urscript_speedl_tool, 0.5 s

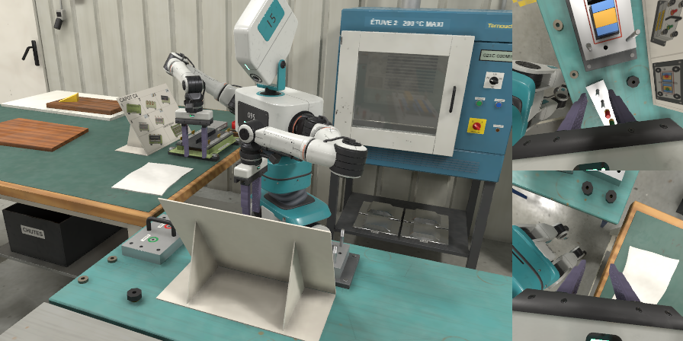R -219 555 1568, 0 100 0, -98 0 19, 57. L -7 624 1229, 1 100 0, -46 0 -89, 52. Base. Camera 1622, 1 37 93, 100 -1 0

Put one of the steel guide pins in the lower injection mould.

speedl(in_tool([0.000, 0.000, 0.000, 0.00, 0.00, 0.00]), a=5) # right
rq_move(141) # right
speedl(in_tool([-0.010, -0.003, 0.010, 0.00, 0.00, 0.00]), a=5) # left
rq_move(151) # left
set_base([0.000, 0.000, 0.000])
